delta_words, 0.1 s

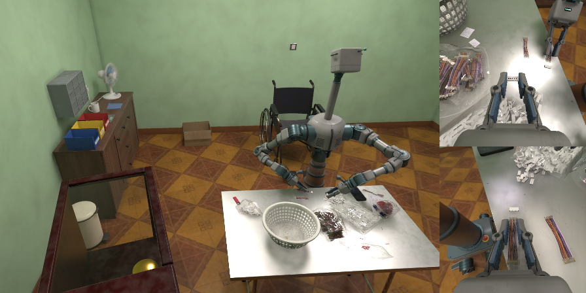R 610 1365 1684, 80 56 -23, -27 0 -96, 15. L 722 1293 1537, -76 64 10, 11 -1 99, 21. Base. Camera 1343, 0 52 86, 100 0 0

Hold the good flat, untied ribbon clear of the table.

R down 2 tipaway 0 close 4 L right 0 close 21
